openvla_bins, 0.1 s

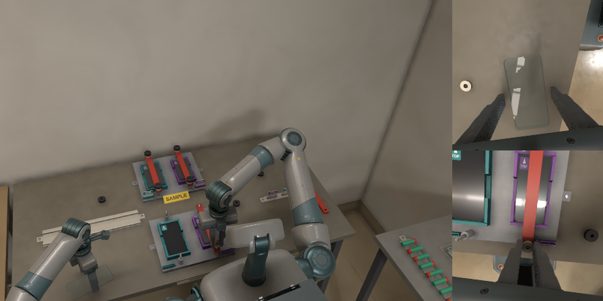R -34 340 1600, -5 76 65, 96 -15 25, 21. L -477 447 1521, -4 76 65, 60 54 -59, 88. Base. Camera 1379, 5 -76 -65

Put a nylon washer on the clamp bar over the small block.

128 130 129 128 128 128 0 128 129 129 128 128 128 176 128 128 128
